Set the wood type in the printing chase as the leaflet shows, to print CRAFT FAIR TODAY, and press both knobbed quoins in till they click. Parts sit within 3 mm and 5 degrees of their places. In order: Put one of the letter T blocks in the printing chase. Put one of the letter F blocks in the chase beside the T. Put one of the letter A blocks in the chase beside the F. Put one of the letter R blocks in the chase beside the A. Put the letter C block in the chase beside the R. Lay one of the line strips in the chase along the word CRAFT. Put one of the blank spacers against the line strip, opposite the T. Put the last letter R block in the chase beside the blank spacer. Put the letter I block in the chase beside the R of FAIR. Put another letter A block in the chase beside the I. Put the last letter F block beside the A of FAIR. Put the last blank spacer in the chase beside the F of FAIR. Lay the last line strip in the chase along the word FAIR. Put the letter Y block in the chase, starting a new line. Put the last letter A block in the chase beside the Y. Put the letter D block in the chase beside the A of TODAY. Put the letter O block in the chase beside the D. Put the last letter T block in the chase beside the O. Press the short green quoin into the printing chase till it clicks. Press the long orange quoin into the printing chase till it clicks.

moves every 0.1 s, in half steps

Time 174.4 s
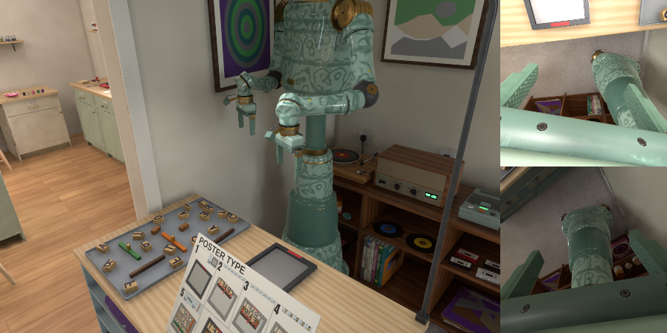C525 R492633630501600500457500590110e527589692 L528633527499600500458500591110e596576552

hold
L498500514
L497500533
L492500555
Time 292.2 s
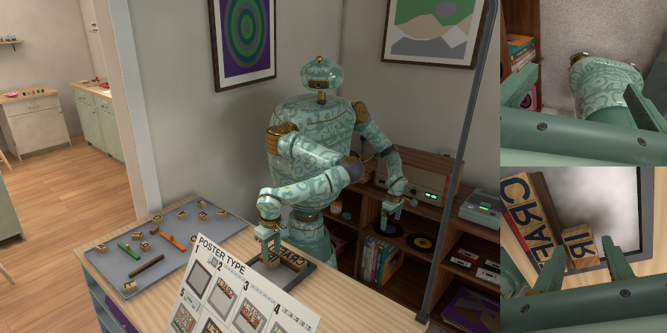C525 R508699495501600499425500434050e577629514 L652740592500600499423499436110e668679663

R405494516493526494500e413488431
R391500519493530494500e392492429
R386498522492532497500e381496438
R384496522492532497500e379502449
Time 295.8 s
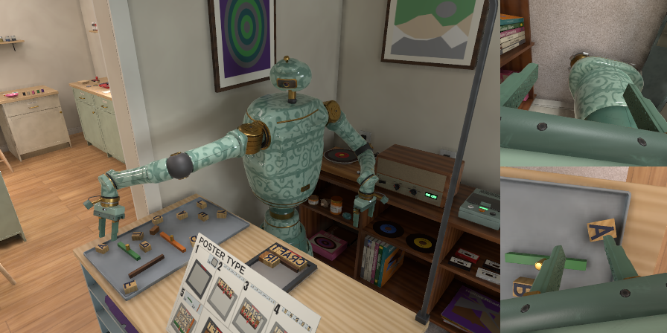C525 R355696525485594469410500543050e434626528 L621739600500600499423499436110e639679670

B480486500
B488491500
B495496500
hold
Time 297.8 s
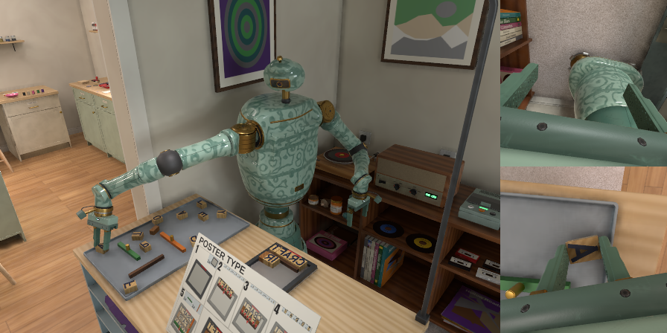C525 R349706524484594470411500546039e424626535 L616740601500600499423499436110e632679672

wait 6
R501500502
hold
hold
hold
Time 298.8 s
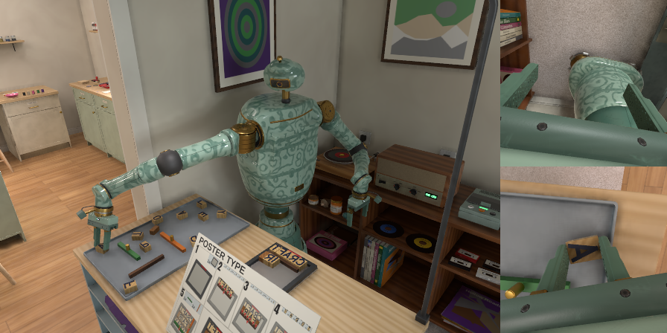C525 R349706524484594470411500546039e424626535 L616740601500600499423499436110e632679672

R499478503
R503456503500496500500
R525448499500486500500
R548454496500472500500
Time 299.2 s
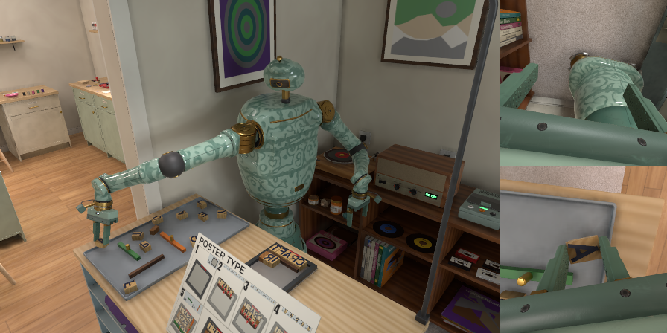C525 R351699524485594469409500542039e428626530 L616739601500600499423499436110e632679672

R575472490499456498500
R598490487499442498500e550502452
R615500487499432498500
R623500486499428498500
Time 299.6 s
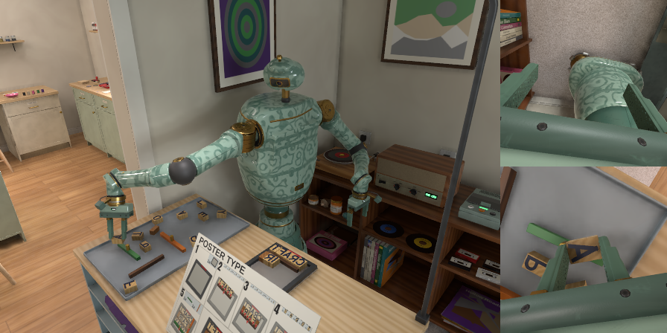C525 R371695521498594466400499502039e440628518 L616739601500600499423499436110e632678672

R623502486501428497500
R617502486500432496500
R593502489499444496500
R564502494499460498500
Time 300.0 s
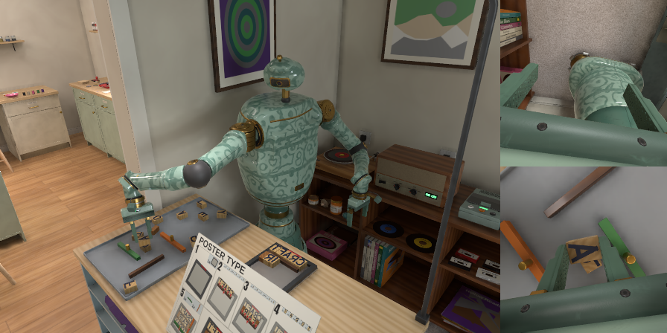C525 R395696518514594469410499456039e453626510 L616740601500600499423499436110e632678672

R540502497501476497500
R519500499501488497500
hold
hold
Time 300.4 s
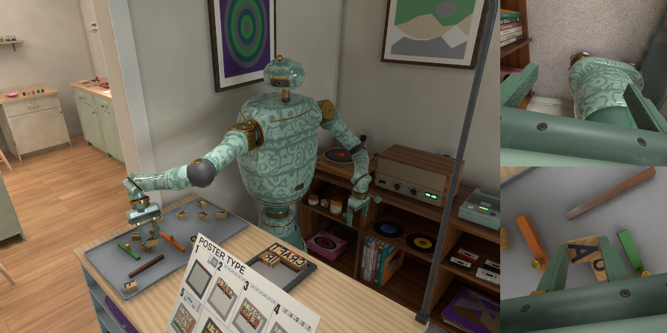C525 R400696518518594471416500446039e455625509 L616739601500600499423499436110e632678672

hold
hold
R502518499
R500536500
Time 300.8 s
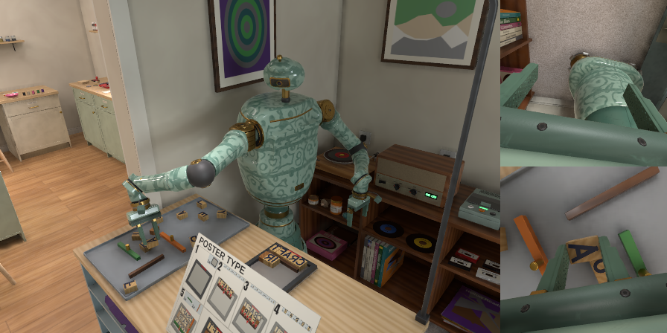C525 R400699517519594471416500446039e455625509 L616740601500600499423499436110e632678672

R499538498
R500534500
R500526500
R500518500
